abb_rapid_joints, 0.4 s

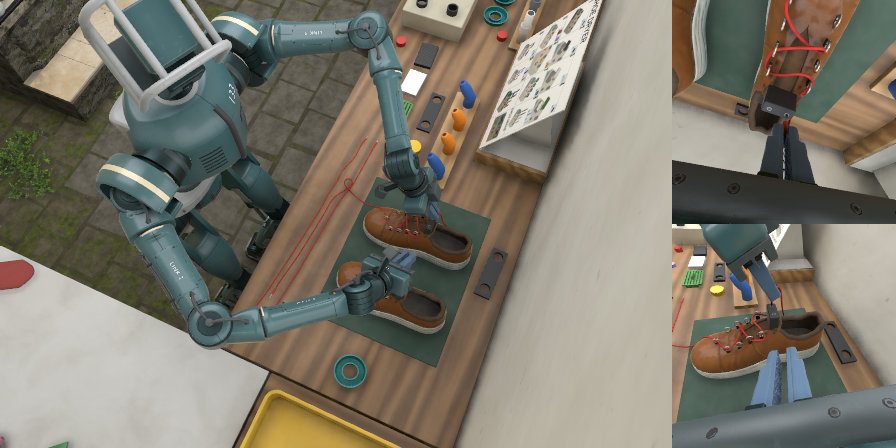R joints 78 34 -86 76 -55 39 -74, 597 -31 175, 24 82 -52, 96 -11 27, 8. L joints 106 19 -118 82 -99 62 -103, 609 105 167, 45 8 -89, -17 99 0, 4. Torso joints 401. Base. Camera 676 -530 1392, -20 38 -90, 90 43 -2
T_ROB_R: MoveAbsJ [77.7,34.1,-86.1,76.2,-54.6,39.1,-73.6], vmax, fine, tool0;
T_ROB_R: g_MoveTo 8.2;
T_ROB_L: MoveAbsJ [106.2,19.2,-118.1,82.1,-99.0,61.8,-102.6], vmax, fine, tool0;
T_ROB_L: g_MoveTo 4.0;
Set_torso [400.9];
Set_base [0.0,0.0,0.0];

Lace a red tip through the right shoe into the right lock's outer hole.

T_ROB_R: MoveAbsJ [77.8,34.1,-86.1,76.1,-54.6,39.2,-73.5], vmax, fine, tool0;
T_ROB_R: g_MoveTo 9.1;
T_ROB_L: MoveAbsJ [106.8,18.7,-119.5,82.0,-98.2,60.6,-102.4], vmax, fine, tool0;
T_ROB_L: g_MoveTo 0.2;
Set_torso [399.6];
Set_base [-0.3,0.1,0.0];
